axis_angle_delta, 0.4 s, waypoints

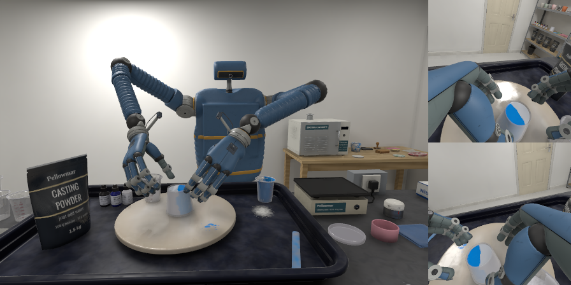R 721 -325 155, 17 62 -77, 94 -34 -6, 89, tips 27 17 198, 37 133 200, 7 133 200, -22 134 194. L 758 -195 154, -16 -62 -76, -98 17 6, 90, tips 27 -17 198, 37 -133 200, 7 -132 200, -22 -134 194. Camera 1577 -138 452, -98 2 -18, 2 100 -1

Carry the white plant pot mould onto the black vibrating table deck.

right position: 1.8 3.0 -4.2; rotation: 0.15 -0.24 -0.96 0.7; gripper: 8.2; thumb: 0.0 0.7 0.0; index: 0.0 -0.5 0.0; middle: 0.0 -0.3 0.0; ring: 0.0 -0.4 0.0
left position: 0.1 -3.0 -4.1; rotation: 0.15 -0.67 0.73 0.5; gripper: 8.1; thumb: 0.0 -0.8 0.0; index: 0.0 0.4 0.0; middle: 0.0 0.2 0.0; ring: 0.0 0.4 0.0
